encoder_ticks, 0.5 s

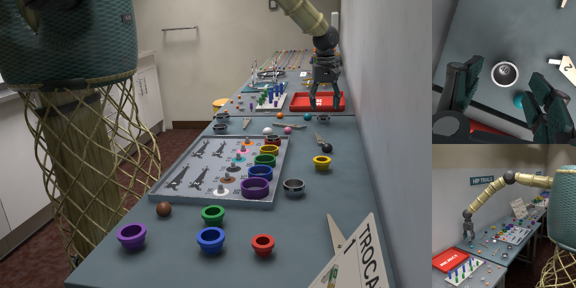R joints 102 -19 21 59 -23 -46 114, 848 174 73, 0 0 -100, -97 -25 0, 66. Torso joints 820. Base. Camera 919 -1125 431, -34 87 -35, 94 33 -9
3211,1837,2281,2719,1785,1528,3349,66,820,0,0,2048

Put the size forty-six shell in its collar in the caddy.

3211,1838,2280,2721,1786,1531,3348,66,820,0,0,2048
